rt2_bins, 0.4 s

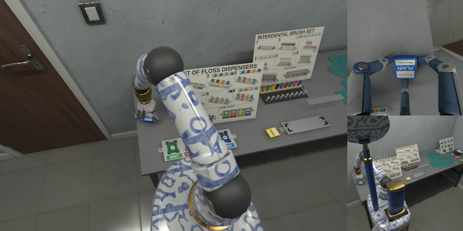R 531 183 17, 1 0 -100, 74 67 1, 63, tips 0 -40 147, 34 20 147, -34 20 147. Base. Head -10 57. Camera 10 139 798, 54 -10 -83, -17 -98 0

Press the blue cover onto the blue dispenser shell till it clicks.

0 128 128 128 128 128 128 184 128 133 128 125 127 128 131 127 128 128 128 128 128 128
